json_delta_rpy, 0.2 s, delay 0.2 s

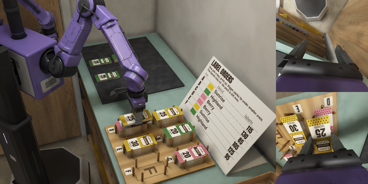R 123 -600 961, 1 1 -100, 57 82 2, 57. L 310 130 934, 0 0 -100, 26 97 0, 94. Base. Camera -640 -1158 1831, 64 46 -62, 58 -81 0

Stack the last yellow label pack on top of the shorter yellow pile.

{"right": {"position": {"x": -18.3, "y": -18.3, "z": -6.0}, "grip": 0.50}}
